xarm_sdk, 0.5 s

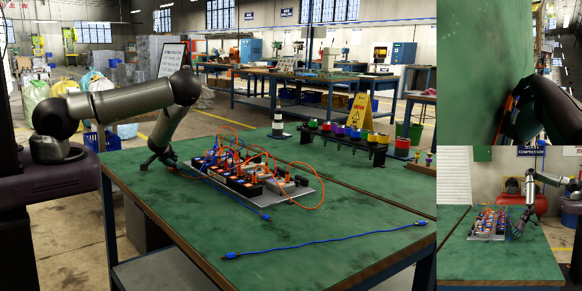R 541 268 1, 67 0 -74, 0 100 -1, 9, tips 17 30 106, 18 64 108, 6 43 74, -10 40 66, -22 40 60. Base. Camera -91 -1014 510, 53 80 -27, 84 -55 0
arm.set_servo_cartesian([541.2, 267.7, 1.3, -179.5, 42.0, -179.6])
arm.set_gripper_position(79)
arm.move_thumb(17.2, 29.8, 106.3)
arm.move_index(17.7, 64.3, 107.6)
arm.move_middle(6.4, 43.3, 73.9)
arm.move_ring(-9.7, 40.1, 66.0)
arm.move_little(-21.7, 39.5, 59.6)
base.move(0.0, 0.0, 0.0)

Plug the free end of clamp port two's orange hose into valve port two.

arm.set_servo_cartesian([528.8, 265.8, 64.8, -179.8, 39.7, -182.9])
arm.set_gripper_position(78)
arm.move_thumb(17.4, 29.1, 106.3)
arm.move_index(17.4, 64.6, 108.2)
arm.move_middle(5.8, 43.6, 74.4)
arm.move_ring(-9.8, 40.1, 65.7)
arm.move_little(-21.6, 39.5, 59.6)
base.move(0.0, -0.1, 0.0)
